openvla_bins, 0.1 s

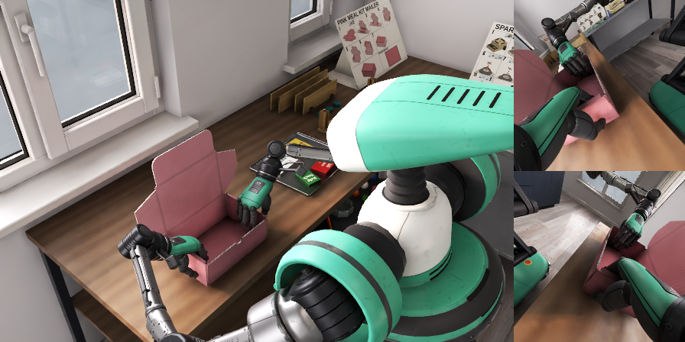R 4 158 1405, 3 90 44, -66 35 -67, 4, tips 14 37 124, 22 56 124, 4 56 123, -13 56 120, -27 57 109. L -151 257 1269, 19 79 59, -66 55 -52, 3, tips 15 -41 121, 20 -59 125, 4 -60 124, -12 -61 121, -27 -61 109. Base. Camera 998, -1 -80 -60

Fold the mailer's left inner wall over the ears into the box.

128 128 128 125 130 126 0 128 128 128 128 128 128 128 128 128 128 128 128 128 128 128 128 128 128 124 130 126 0 128 128 128 128 128 128 128 128 128 128 128 128 128 128 128 128 128 128
